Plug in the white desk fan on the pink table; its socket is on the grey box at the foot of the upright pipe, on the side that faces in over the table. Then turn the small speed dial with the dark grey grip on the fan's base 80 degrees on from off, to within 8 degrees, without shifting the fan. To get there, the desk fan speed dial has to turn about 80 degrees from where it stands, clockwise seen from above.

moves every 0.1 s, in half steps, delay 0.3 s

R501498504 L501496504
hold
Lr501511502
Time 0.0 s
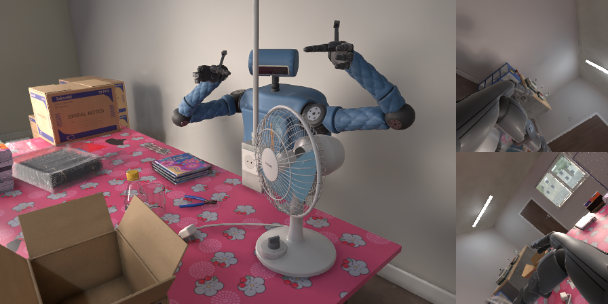C520 R485546597537498407407491463096t517487622i529606624m506607625r482607621e442606667 L567521506415496447447497585096t517513622i529394624m506393625r482393621e646579543

Lr504542495
Lr505563468
Lr504552450
Lr501524457
hold
Lr500501493
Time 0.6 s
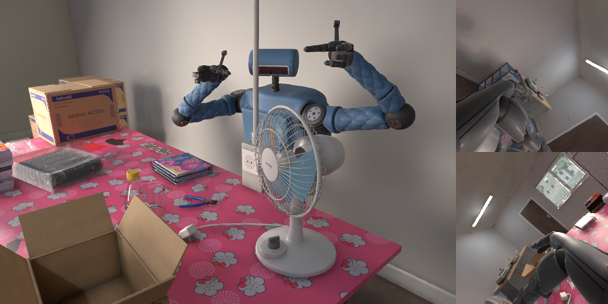C520 R485546597537498407407491463096t517487622i529606624m506607625r482607621e442606667 L567521506415496447447497585096t517513622i529394623m506393625r487449603e646579544

Lr500500495
Lr500499496
Le506494507
Le511492512
L501498506498500500500t500498501i500502501m500502500e509494510
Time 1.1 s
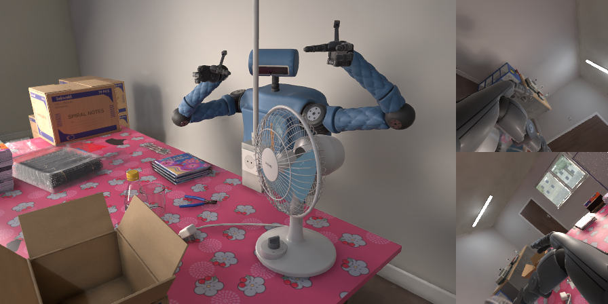C520 R485546597537498407407491463096t517487622i529606624m506607625r482607621e442606667 L567521506415496447447497585096t517513622i529394624m506393625r487461569e646579544

L485502506488502494500t500493502i499507501m500508500e499508496
L466508504477506489500t500489502i499511501m500512500e485526479
L445518502466512485500t500490501i499512500m500512500e474550465
L433522505457514483500t500488500i499511500m500512500e456568453
L426522509453516482500t500490500i500505500m500510500e444582451
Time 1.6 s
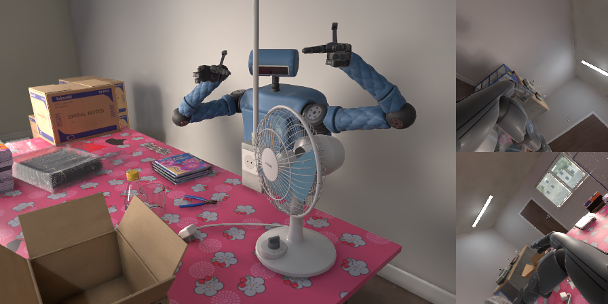C520 R486546597537498407407491463096t517487622i529606624m506607625r482607621e442606667 L564522506414495448448503586093t517509623i528400625m506398625r487460567e647579545

L422524508452516480500t500496500i500505500m500505500
L420528508452518480500t500496500i500504500m500503500
L420528508452518480500t500493500m500503500r500500499
L417530505452518480500t500500499m500501500
L413534507454520480500t500499500i500502500m500502500
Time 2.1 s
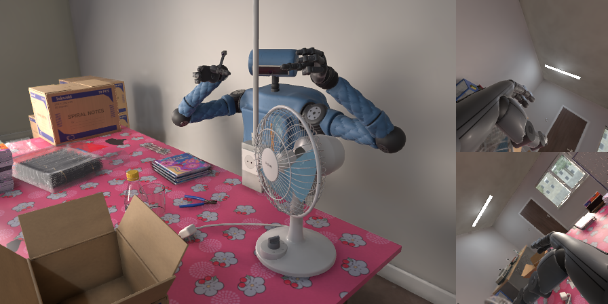C520 R485546597537499407407491463096t517487622i529606624m506607625r482607621e442606667 L544529507407493464465547581065t517495624i527412625m506413625r487460567e636596534

L408540509456522477500i500501500m500499500
L405542507459524474500i500499500
L405544507465522473500i500499500m500499500
L408548509473520471500
L410554508486518466500
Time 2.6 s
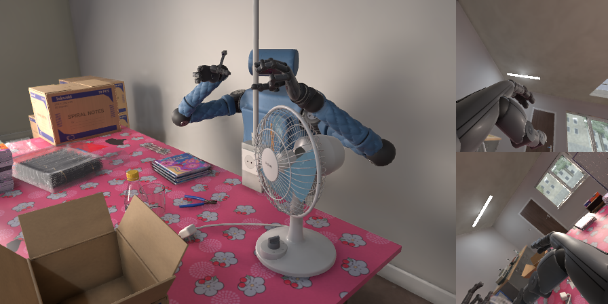C520 R485546597537499407407491463096t517487622i529606624m506607625r482607621e442606667 L519540510401502484493583556060t517492624i527416625m506415625r487460566e627606530

L415558507499514461500e453466482
L428560508515508458500e451472484
L442560507527500457500e450474487
L456560506533494458500e450478489
L462562505533490456500e446484490
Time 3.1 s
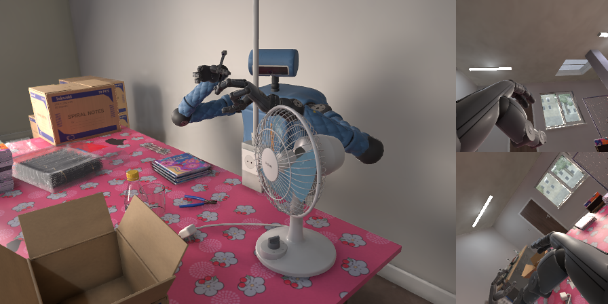C520 R485546597537498407407491463096t517487622i529606624m506607625r482607621e442606667 L493557512405532499528586542060t517491624i527415625m506414625r487460566e615602525

L461568501529488455500e439484491
L458576497522486452500e429484494
L457584493511482450500e423486497
L457588489503482448500
L458592487496484448500
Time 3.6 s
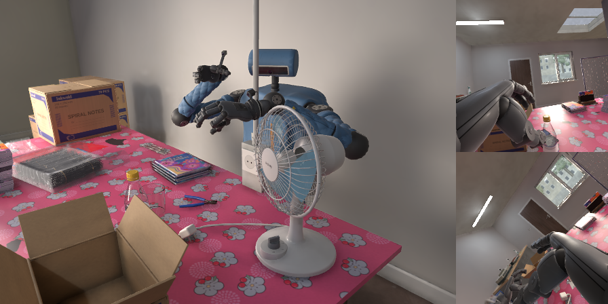C520 R485546597537498407407491463096t517487622i529606624m506607625r482607621e442606667 L481577512426567507554553565060t517491624i527415625m506414625r487460566e601597522

L458594485490484449500
L458594485485486450500
L460592485481488451500e407492523
L463592482477488452500
L463590482473490453500
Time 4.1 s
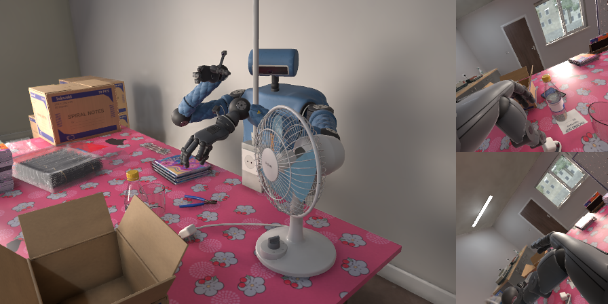C520 R485546597537498407407491463096t517487622i529606624m506607625r482607621e442606667 L470605507467594497562524574060t517491624i527415625m506414625r487460566e578594523

L463590482473492455500
L467588483474494457500
L474574485475496463500
L481556488479496472500
L490532494488498484500
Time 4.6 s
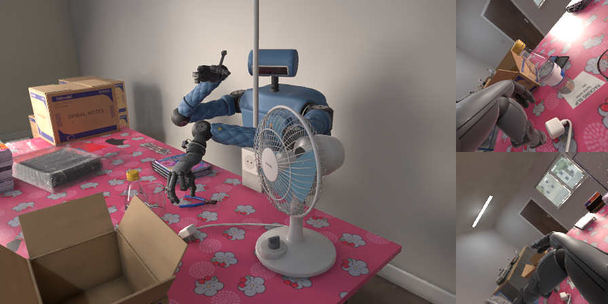C520 R485546597537498407407491463096t517487622i529606624m506607625r482607621e442606667 L461631501513596474563512576060t517491624i527415625m506414625r487460566e552594533

L498510498495500495500
hold
hold
hold
hold
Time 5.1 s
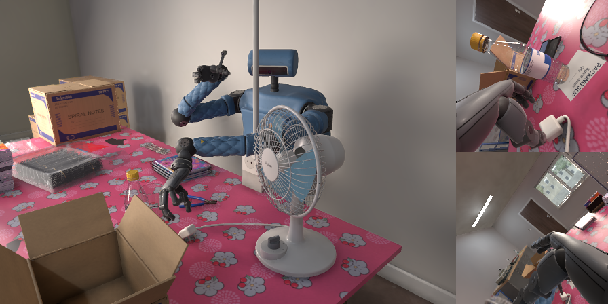C520 R485546597537498407407491463096t517487622i529606624m506607625r482607621e442606667 L458642498531587462563510577060t517491624i527415625m506414625r487460566e538598544

L503496503
L505494505
hold
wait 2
L508520498491502490500t500497500i500503500m500503500
L515542494483504481500t500493500i500504500m500504500e483518516
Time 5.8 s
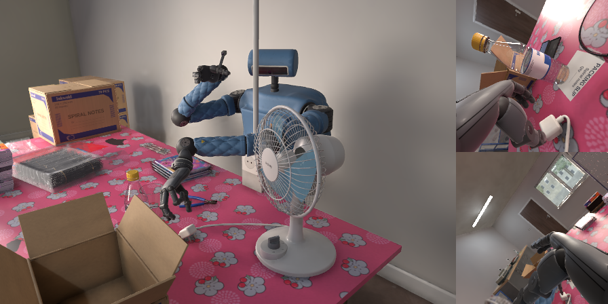C520 R485546597537498407407491463096t517487622i529606624m506607625r482607621e442606667 L458641499531587462564511576060t517491624i527415625m506414625r487460566e538598543

L519554494480504476500t500499500i500502500m500502500
L517552494480506476500t500495500i500503500m500503500
L514542497483504481500t500502500i500501500m500501500
L510524500490502490500i500499500
L508508500495502495500i500499500m500499500
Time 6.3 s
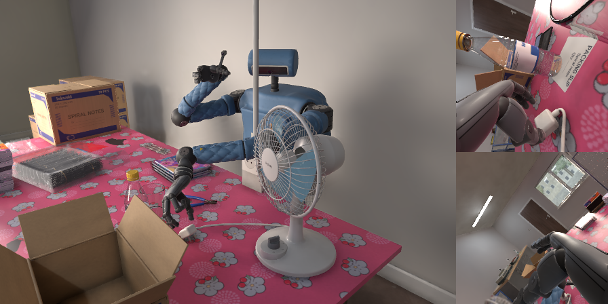C520 R485546597537498407407491463096t517487622i529606624m506607625r482607621e442606667 L461649497540579453567510574053t517487624i527418625m506417625r487460566e536602545

hold
hold
hold
Lt500498500i500502500m500502500
Lt500495500i500505500m500505500
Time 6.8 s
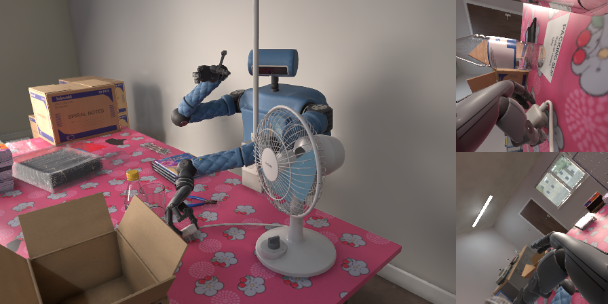C520 R485546597537498407407491463096t517487622i529606624m506607625r482607621e442606667 L463656496546570445569510571054t517489624i527418625m506418625r487460566e535606547

Lm500505500
Lt500496500i500505500m500505500
Lt500496500i500505500m500505500
Lt500496500i500505500m500505500
Lt500496500i500505500m500505500
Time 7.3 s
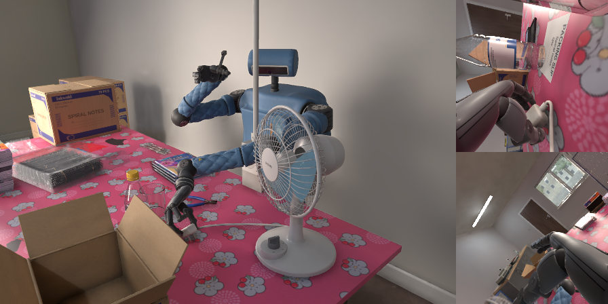C520 R485546597537498407407491463096t517487622i529606624m506607625r482607621e442606667 L463656496546570445569510571047t517485624i526422625m506422625r487460566e535606547

Lt500501500i500501500m500505500
Lt500495499i500503499m500502499
Lt501482496i499508498m500507497r500500498
Lt502469492i499514497m500512496r500500497
Lt503465489i499517496m500515495r500500497
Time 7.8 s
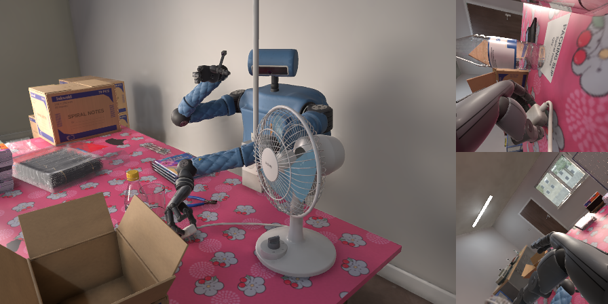C520 R485546597537498407407491463096t517487622i529606624m506607625r482607621e442606667 L463656496546570445569510571039t517483624i526427625m506428625r487460566e535606547

Lr500500497
L505488505502500500500t504466489i499518495m500516494r500500497
L508476508504502499500r500500497
L517464521511506493500r500500497
L529458538522510489500
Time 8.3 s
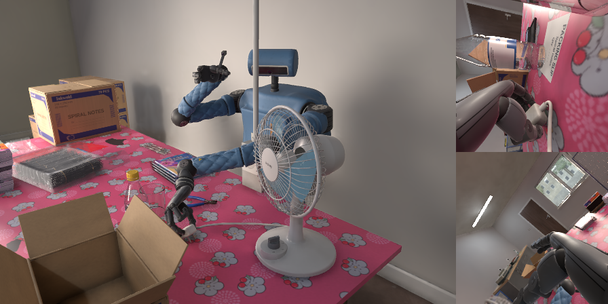C520 R485546597537498407407491463096t517487622i529606624m506607625r482607621e442606667 L463656496546570445569510571035t516480623i526428624m506429624r487460563e535606547

L542454558533514484500r500499498
L551456572540518479500e541464466
L557460577542522476500e537468471
L557464579544522476500r500499499e534478478
L557470579546522475500e527488484
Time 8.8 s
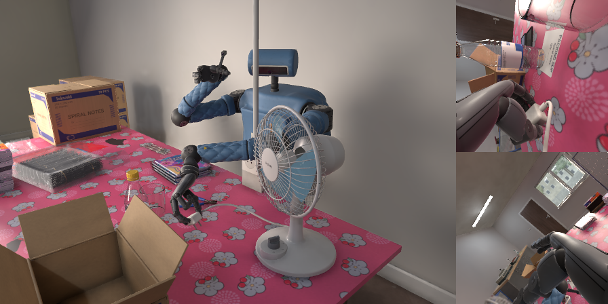C520 R485546597537498407407491463096t517487622i529606624m506607625r482607621e442606667 L469647504548574454575493566035t516480623i526428624m506429624r487460559e542600540

L555472578546522477500e520492487
L552476576546522477500t504465488i498519495m500518494r500499499
L552476574546522475500e507492496
L549478571546522475500e508480498
L546478565546522477500e504474499
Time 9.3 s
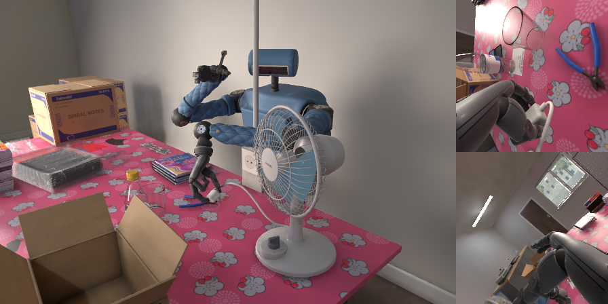C520 R485546597537498407407491463096t517487622i529606624m506607625r482607621e442606667 L484639526557578473580454538035t516480623i526428624m506429624r487458557e553593533

L538484559546522477500e498478502
L532488550546522477500e489482507
L521490536547518479500e484492510
L514494526549514483500e482502510
L511498522553508488500e489514507
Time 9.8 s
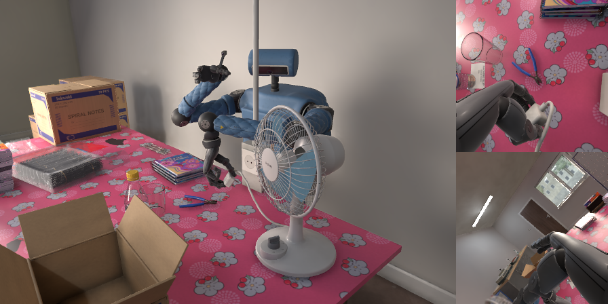C520 R485546597537498407407491463096t517487622i529606624m506607625r482607621e442606667 L497633544570571491571429495035t516480623i526428624m506429624r486457557e556588531

L511498522554504494500e494530501
L512500524555502498500e500540498
L514500526553500500500
L514500526553498500500
L514500526554496502500
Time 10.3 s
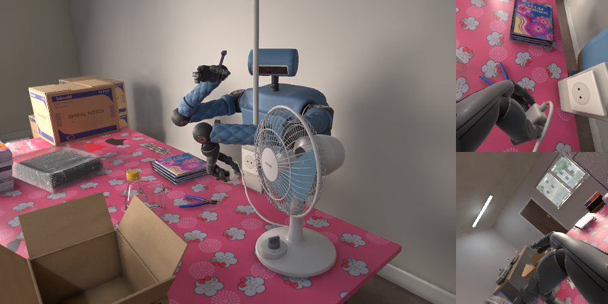C520 R485546597537498407407491463096t517487622i529606624m506607625r482607621e442606667 L502632553579560513558434453035t516480623i526428624m506429624r486457557e554590532

L514500527554496502500
L515500529554498502500
L515502529554500502500
L517502531553502500500
L518502533551510499500
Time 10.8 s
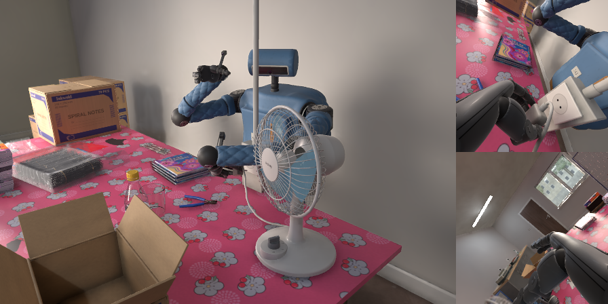C520 R485546597537498407407491463096t517487622i529606624m506607625r482607621e442606667 L505632561578546543559467427035t516480623i526428624m506429624r486457557e557604531

L516504533547514498500
L511502530533496499500
L505500523518472498500
L503498514508464498500
L500498508502468500500e547522491
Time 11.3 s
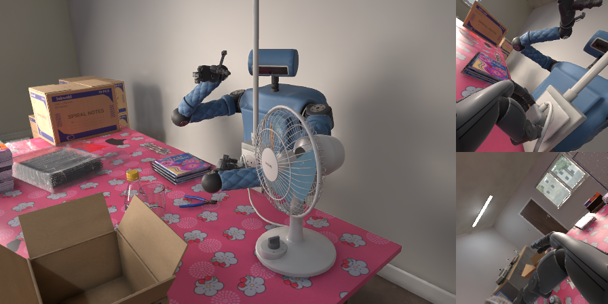C520 R485546597537498407407491463096t517487622i529606624m506607625r482607621e442606667 L509633569581520555555507416035t516480623i526428624m506429624r486457557e558620534

L497496505500482500500e526518498
L499498504500494498500
hold
hold
L507498505495494495500e512504499
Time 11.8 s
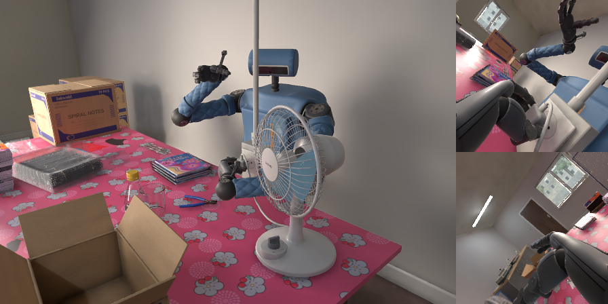C520 R486546597537498407407491463096t517487622i529606624m506607625r482607621e442606667 L509633573566514574573513433035t516480623i526428624m506429624r486457557e570626531

L512498506492488492500e526508496
L512498508492492494500e520506498
L510498508
L509498510
L509498510
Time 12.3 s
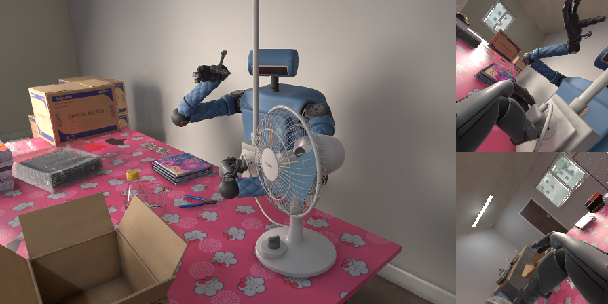C520 R485546597537498407407491463096t517487622i529606624m506607625r482607621e442606667 L510633574562514577577508436035t516480623i526428624m506429624r486457557e574627530

hold
L503496503
hold
hold
L506496507
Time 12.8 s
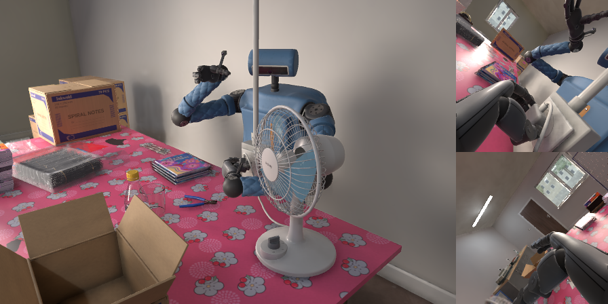C520 R485546597537498407407491463096t517487622i529606624m506607625r482607621e442606667 L512633576562515577577506437035t515480623i526428624m506429624r486457557e577627530

L510496510e507510503
L513498511e508516506
L513498513e508514506
L513496513
L513496513
L516498515
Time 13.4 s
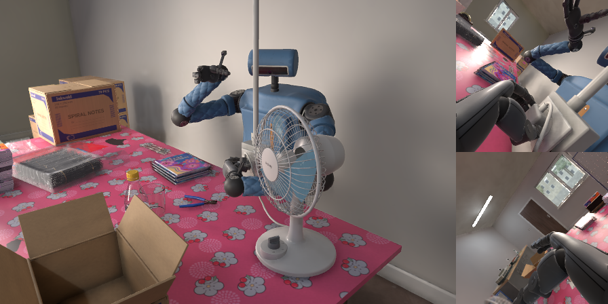C520 R485546597537498407407491463096t517487622i529606624m506607625r482607621e442606667 L513633577562515577577506437035t515480623i526428624m506429624r486457557e578629530

L519498518
L521496520
L518496516
hold
L519496518
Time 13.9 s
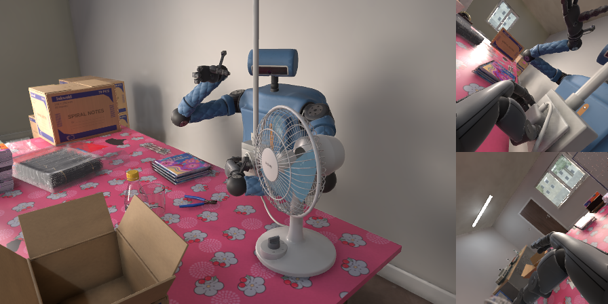C520 R485546597537498407407491463096t517487622i529606624m506607625r482607621e442606667 L515633578561515578578506437035t515480623i526428624m506429624r486457557e581630530

hold
hold
L510498510t505468490i499517496m500517494r500500501
L505498503t504484497i500506499m500505498r500501504
L503498503t502503500i501493500m500492500r500503507
L503498503t502510500i501489500m500488500r500501506
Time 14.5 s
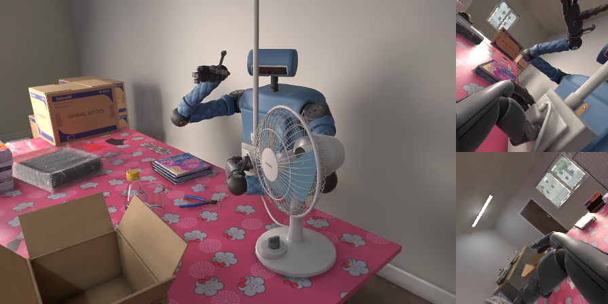C520 R485546597537498407407491463096t517487622i529606624m506607625r482607621e442606667 L515633579561515578578506438035t514480623i526428624m506428624r486457557e581630530

Lt502512500i501489500m500488500r500500506
L500498502t502513500m500493500r500500504
L495498495500498500500t502512500i500498500m500499500
L487498487498498502500t501510500
L476500475495496505500i500501500
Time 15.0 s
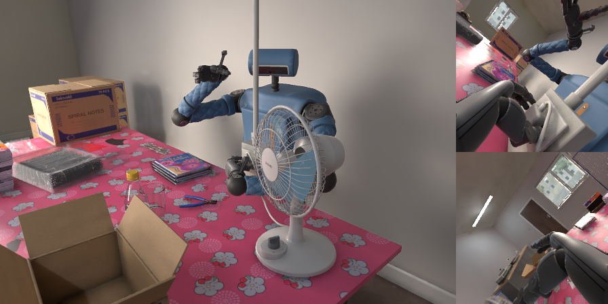C520 R485546597537498407407491463096t517487622i529606624m506607625r482607621e442606667 L515633578562515577577506437049t516484623i527418625m506417624r487459564e580630531

L468500468490490509500t500503500
L471502470481482515500t500500501
L475502473470476521500t499495500
L478504476465472524500e530470481
L481504478461470527500t499495500
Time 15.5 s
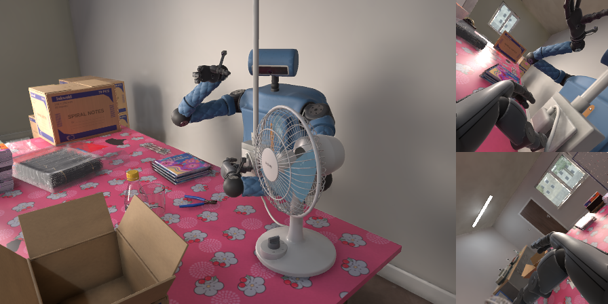C520 R485546597537498407407491463096t517487622i529606624m506607625r482607621e442606667 L510634573558520579580507440063t518496623i527416625m506416624r487460567e576629531

L483504479462470529500t500498500
L485504481462470531500
L487506480464470531500
L488504476464470531500
L489504472462472529500
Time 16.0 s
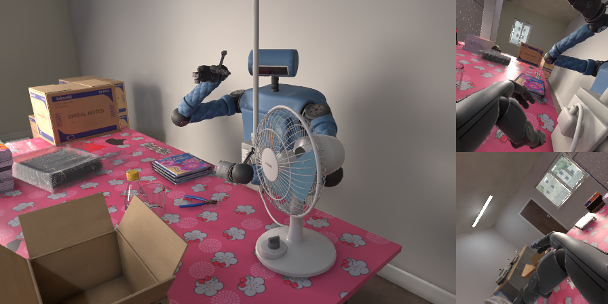C520 R485546597537498407407491463096t517487622i529606624m506607625r482607621e442606667 L502637566527557578591511460058t517491623i527416625m506416624r487460567e586622527

L490504465462472529500
L491504459462472529500
L491502453459474528500
L491500445457474526500
L494502436457474526500e535480502
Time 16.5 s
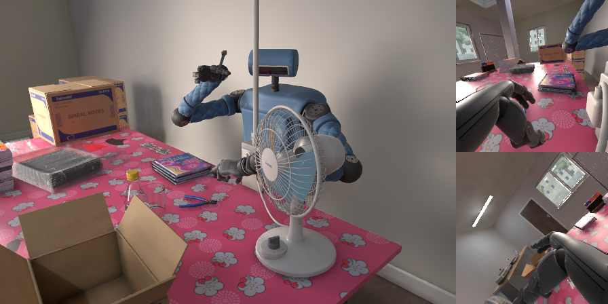C520 R485546597537498407407491463096t517487622i529606624m506607625r482607621e442606667 L497640557487583554594528479057t517490623i527416625m506416624r487460567e601619525

L496500429456474524500
L497498423456474524500
L497498416456474524500
L498498410454474523500
L499496404453474519500
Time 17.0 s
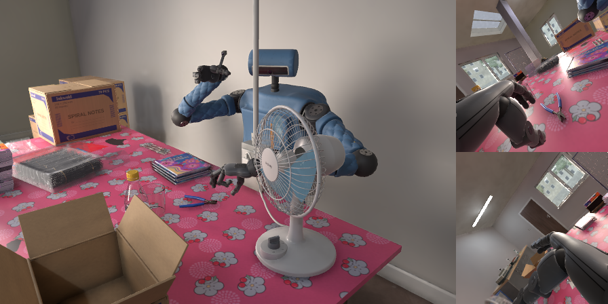C520 R485546597537498407407491463096t517487622i529606624m506607625r482607621e442606667 L493641538456589510588545487057t517490623i527416625m506416624r487460567e612613526

L501496403456472516500
L501496416464474512500
L504498436474480510500
L502496465485488506500
hold
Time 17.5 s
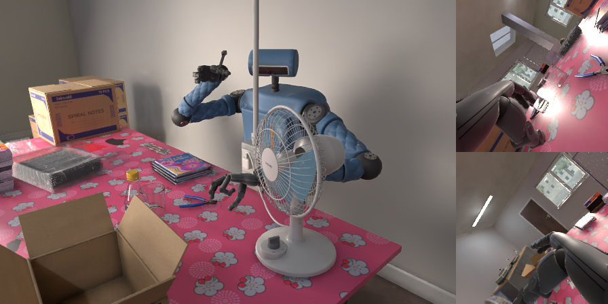C520 R485546597537499407407491463096t517487622i529606624m506607625r482607621e442606667 L492640511442573463581557487057t517490623i527416625m506416624r487460567e617619529

L500496502
hold
L501498504498500500500
hold
Lt500501500i500499500m500501500
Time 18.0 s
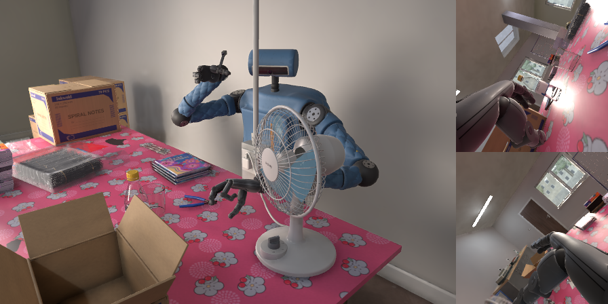C520 R485546597537498407407491463096t517487622i529606624m506607625r482607621e442606667 L492640501443565449579559487057t517490623i527416625m506416624r487460567e616625531

Lt500505501i501494501m500510497
Lt500513501i501486501m500528482
Lt500519499i502483500m500535464
Lt500517497i501486498m500527461
Lm500512473
hold
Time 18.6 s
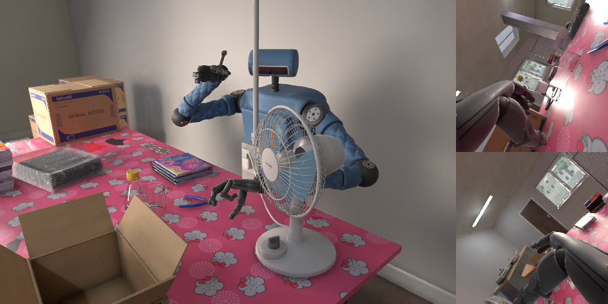C520 R485546597537498407407491463096t517487622i529606624m506607625r482607621e442606667 L492640501443564449579560487060t517496624i528409626m506429619r487460567e616626531

Lm500501494
Lm500500495
hold
hold
hold
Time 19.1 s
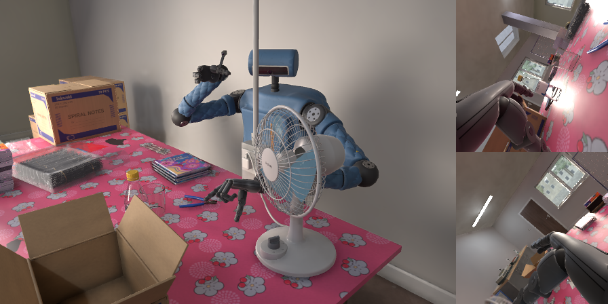C520 R485546597537498407407491463096t517487622i529606624m506607625r482607621e442606667 L492640501443564449579560487070t517513622i529395624m506456578r487460567e616626531

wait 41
L503496479494488499500t500493502i499505501
L508496453488474501500t500485502i499511501
L512496436485462499500t500482502i498515501
L517496429485452497500t500486500i499513500
L520496436490446494500t500488500i499512500
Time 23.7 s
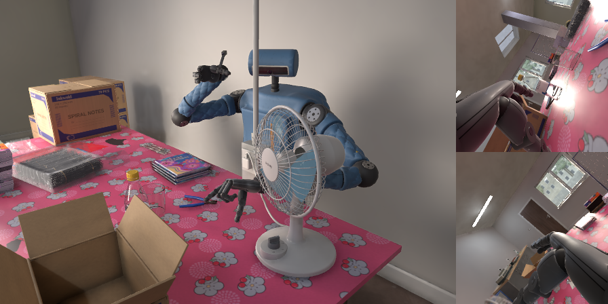C520 R485546597537498407407491463096t517487622i529606624m506607625r482607621e442606667 L493640499445563445580559489069t517512622i529396624m506456575r487460567e615627531

L521496448498444490500t500493500i499512500
L522494462504444489500t500492500i499505500
L522494472508446488500t500495500i499505500
L524496478511446487500t501493499i500506499m500500499r500500499
L523496484513446487500t500502500i500502500m500500501r500501500
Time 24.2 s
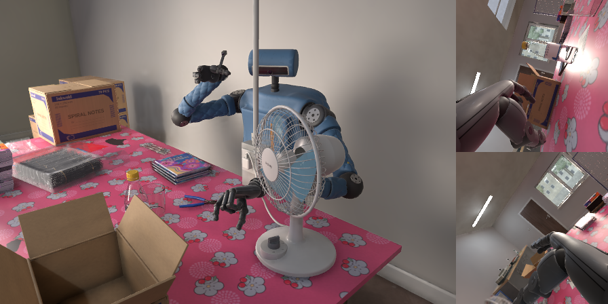C520 R485546597537499407407491463096t517487622i529606624m506607625r482607621e442606667 L498640480478559422581555520036t517490624i527418625m506456575r487460567e604640536

L522496489516446488500t500499500i500503500m500500501
L523496491516446488500t500501500i500499500r500500501
L524496490514446489500i500499500
L524498490512446489500
L526498490510446490500
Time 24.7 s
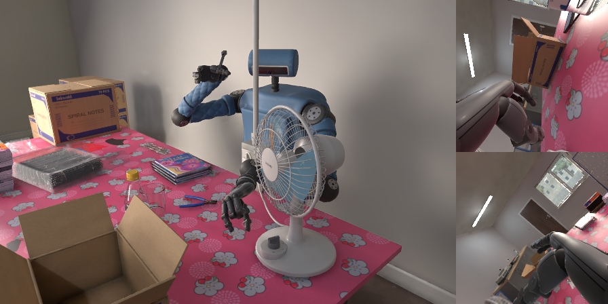C520 R485546597537498407407491463096t517487622i529606624m506607625r482607621e442606667 L506640473525568431564542564029t517485623i526424625m506456575r487460566e583643537

L528500487510446490500
L530502487510446490500
L532504487508448490500
L536508488508452492500
L540512487509458494500
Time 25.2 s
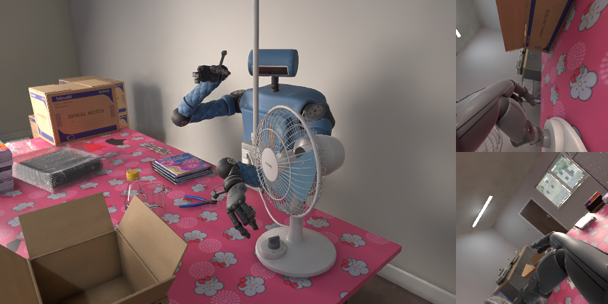C520 R485546597537498407407491463096t517487622i529606624m506607625r482607621e442606667 L515641470560570463525527593028t517484623i526423625m506456575r487460567e562635539

L543520492509466496500
L546530496510476498500
L536522498506488499500
L516508500
hold
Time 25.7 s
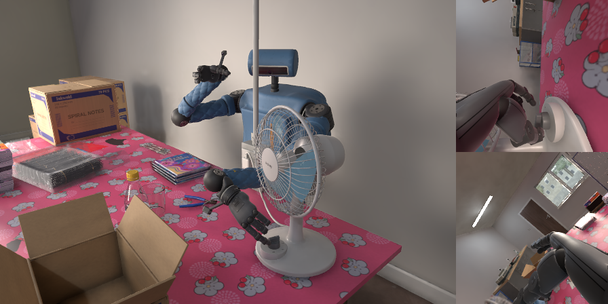C520 R485546597537498407407491463096t517487622i529606624m506607625r482607621e442606667 L525645468574567499485518597028t517484623i526423625m506456575r487460567e548622540

hold
hold
hold
hold
L503494505
